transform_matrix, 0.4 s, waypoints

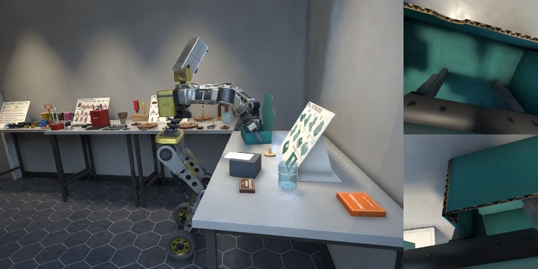R 502 -150 31, 52 -1 -85, 0 100 -1, 9. L 494 2 15, 0 0 -100, 0 100 0, 91. Base. Camera 222 -1571 418, -5 97 -23, 100 4 -6
right matrix: -0.853 0.001 0.523 0.502 -0.002 1.000 -0.006 -0.150 -0.523 -0.006 -0.853 0.031; gripper: 0.009
left matrix: -1.000 0.001 0.005 0.494 0.001 1.000 0.000 0.002 -0.005 0.000 -1.000 0.015; gripper: 0.091
base: 0.000 0.000 0.000

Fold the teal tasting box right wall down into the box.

right matrix: -0.865 0.002 0.502 0.499 -0.002 1.000 -0.007 -0.151 -0.502 -0.007 -0.865 -0.002; gripper: 0.008
left matrix: -1.000 0.001 -0.001 0.494 0.001 1.000 0.001 0.002 0.001 0.001 -1.000 0.003
